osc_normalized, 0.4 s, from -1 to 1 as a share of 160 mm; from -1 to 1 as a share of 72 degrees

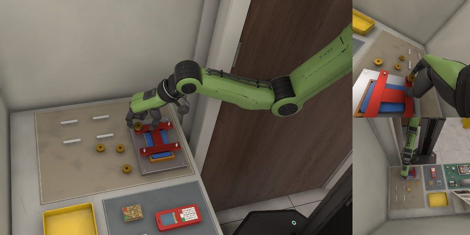R 606 -213 881, 0 0 -100, 99 -16 0, 24, tips 15 22 124, 15 78 126, 6 43 74, -10 40 66. Base. Camera 670 476 1706, -15 -65 -74, -99 10 11

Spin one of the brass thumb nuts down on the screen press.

[-0.052, -0.075, -0.001, 0.001, -0.001, -0.032, 0.85, 0.000, 0.000, 0.000, 0.002, -0.024, 0.001, 0.000, 0.000, 0.000, 0.000, 0.000, 0.000, 0.000, 0.000, 0.000]
